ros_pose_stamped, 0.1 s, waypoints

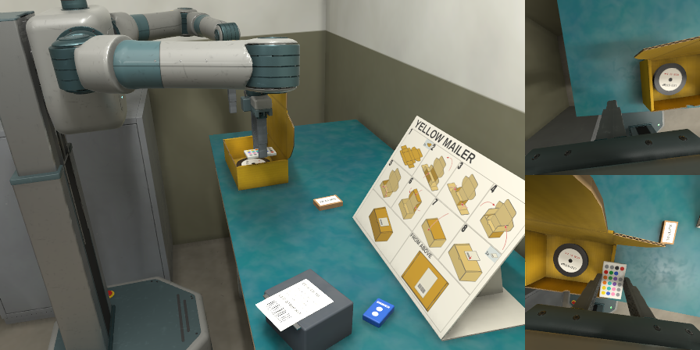R 489 -121 124, -1 -1 -100, 1 -100 1, 51. L 477 231 143, 0 0 -100, 1 -100 0, 0. Base. Camera 232 -1268 612, 20 88 -44, 97 -24 -5
right_pose: {position: {x: 0.4889, y: -0.1212, z: 0.1241}, orientation: {x: 1.000, y: 0.006, z: -0.004, w: 0.004}}
right_gripper: {position: 0.0509}
left_pose: {position: {x: 0.4768, y: 0.2308, z: 0.1433}, orientation: {x: 1.000, y: 0.003, z: -0.002, w: 0.002}}
left_gripper: {position: 0.0000}
base: {forward: 0.0000, left: 0.0000, turn_left: 0.000}

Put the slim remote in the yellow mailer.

right_pose: {position: {x: 0.4918, y: -0.0283, z: 0.1244}, orientation: {x: 1.000, y: 0.024, z: 0.000, w: 0.000}}
right_gripper: {position: 0.0404}
left_pose: {position: {x: 0.4766, y: 0.2310, z: 0.1432}, orientation: {x: 1.000, y: 0.007, z: -0.001, w: 0.000}}
base: {forward: 0.0002, left: 0.0000, turn_left: 0.000}
